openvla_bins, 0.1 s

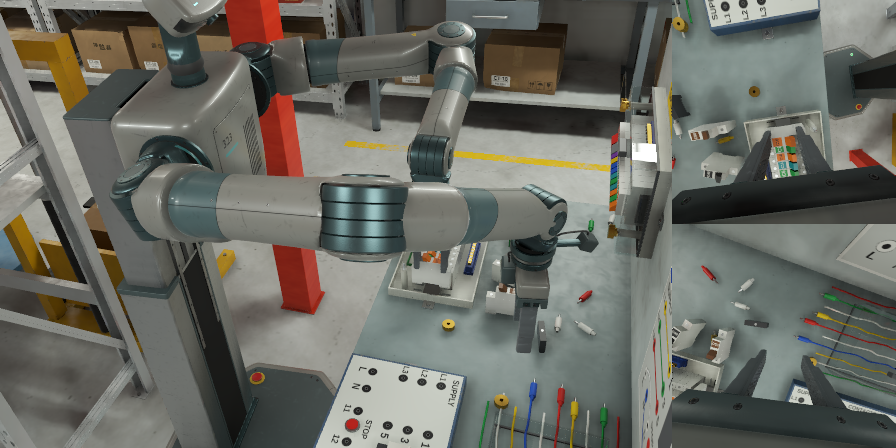R 327 186 1138, 9 79 61, -16 62 -77, 64. L 195 81 1331, 9 79 60, -94 -13 32, 44. Base. Camera 977, -9 -79 -61

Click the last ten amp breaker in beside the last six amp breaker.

128 128 128 128 129 129 128 128 128 128 128 128 128 62 128 128 128
